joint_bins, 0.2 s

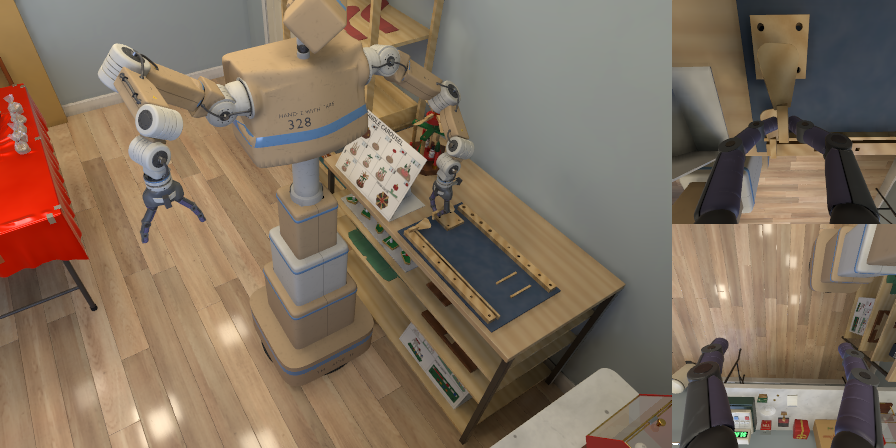R joints -7 131 1 104 -71 38 23, 287 -521 525, 0 0 -100, 0 100 0, 126, tips 0 -74 146, 0 74 147. L joints 21 56 -50 85 -62 -29 -80, 269 433 107, 0 1 -100, 100 4 0, 6, tips 0 11 146, 0 -12 146. Torso joints 747. Base. Camera 1216 -607 1417, -59 36 -72, 51 86 2

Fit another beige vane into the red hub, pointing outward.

128 128 128 128 128 128 128 255 128 128 128 128 128 128 123 151 139 165 110 132 168 0 128 128 128 128 128 128 128 128 128 128
